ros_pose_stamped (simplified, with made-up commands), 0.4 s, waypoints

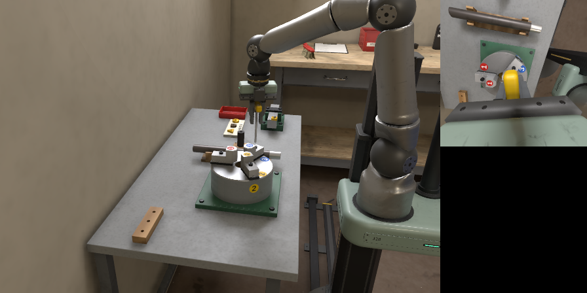R -87 -388 233, -2 0 -100, -25 97 0, 17. Base. Camera 1021 -273 677, -88 -18 -44, -20 98 0
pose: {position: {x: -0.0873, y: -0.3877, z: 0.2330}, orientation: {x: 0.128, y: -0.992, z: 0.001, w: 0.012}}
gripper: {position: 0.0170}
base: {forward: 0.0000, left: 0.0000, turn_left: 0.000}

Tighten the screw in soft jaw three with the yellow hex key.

pose: {position: {x: -0.0870, y: -0.3886, z: 0.2333}, orientation: {x: 0.271, y: -0.962, z: 0.003, w: 0.009}}
gripper: {position: 0.0001}
base: {forward: -0.0001, left: 0.0000, turn_left: 0.000}
